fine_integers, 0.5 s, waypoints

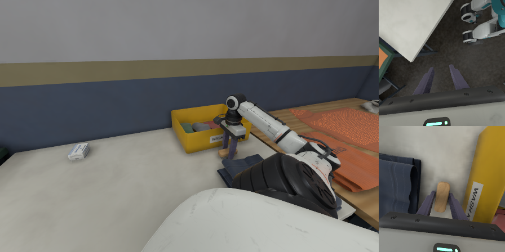R 158 -649 19, 0 0 -100, 67 -74 0, 45. L 365 315 221, 15 -10 -98, -99 -1 -15, 51. Base. Head -66 29. Camera 107 -83 460, 36 -80 -48, -91 -41 0
15770,-64911,1860,29259,11333,-12,4459,36474,31512,22145,-21876,21888,-2758,5080,0,0,0,-11504,4987

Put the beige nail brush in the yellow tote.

15777,-64887,1926,29230,11353,7,3866,36401,31600,22146,-21875,21890,-2758,5080,1,1,-4,-11501,4987
